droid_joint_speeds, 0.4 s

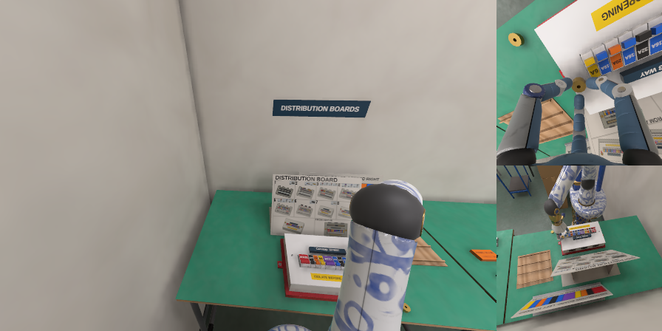R joints 9 29 -36 102 21 56 -88, 425 -271 107, 1 1 -100, 83 55 1, 25, tips 0 -21 147, 18 10 147, -18 10 147. Torso joints 522. Base. Camera 30 157 721, 86 6 -51, 7 -100 0

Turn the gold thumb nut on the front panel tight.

[0.40, -0.09, 0.54, 0.00, -0.33, -0.06, -1.95, 0.85, 0.000, 0.009, 0.001, -0.007, -0.002, 0.000, 0.007, -0.005, 0.000, 0.000, 0.000, 0.000, 0.000]
